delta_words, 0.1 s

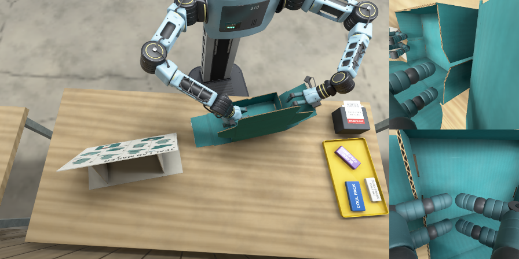R 199 1007 390, 44 89 8, 88 -45 17, 2, tips 18 -9 109, 19 9 109, -19 9 109, -19 -10 109. L 423 962 435, -67 73 -13, 72 68 14, 42, tips 19 29 113, 19 -29 113, -19 -29 113, -19 29 113. Base. Camera 1857, 0 95 32, 100 0 0

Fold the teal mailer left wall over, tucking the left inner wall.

R right 1 down 8 near 1 tipaway 1 tipright 1 open 2t500498502i500500500m500500500r500496504 L left 47 up 28 near 10 tipnear 1 tipleft 6 close 1t500500500i500500500m500499501r500499499 B500500500
